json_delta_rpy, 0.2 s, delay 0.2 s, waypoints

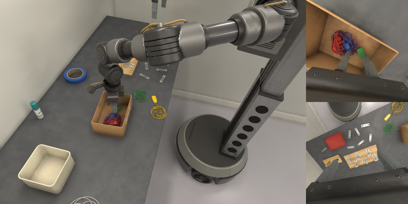R 511 89 331, 0 0 -100, 0 100 0, 110. L 547 485 55, 0 0 -100, 48 -88 0, 38. Camera 212 991 790, 20 -62 -76, -93 -37 6

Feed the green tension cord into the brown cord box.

{"right": {"position": {"x": -0.5, "y": -0.3, "z": 0.2}}, "left": {"position": {"x": -10.9, "y": -30.9, "z": 68.5}, "rotation": {"roll": 0.1, "pitch": -0.2, "yaw": -0.4}, "grip": 0.69}}
